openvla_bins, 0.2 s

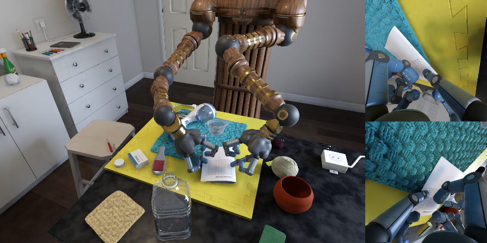R 99 170 955, 60 68 43, 73 -24 -64, 15, tips 0 0 178, 34 0 132, 0 34 132, -34 0 132. L 211 174 908, -55 69 47, 84 44 33, 15, tips 0 0 179, 34 0 132, 0 -34 132, -34 0 132. Camera 1468, -3 -82 -57

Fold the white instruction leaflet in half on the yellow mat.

128 128 128 128 128 128 21 128 128 128 128 128 128 128 128 128 128 128 128 128 138 135 128 128 128 19 128 129 128 128 128 128 128 128 128 128 128 128
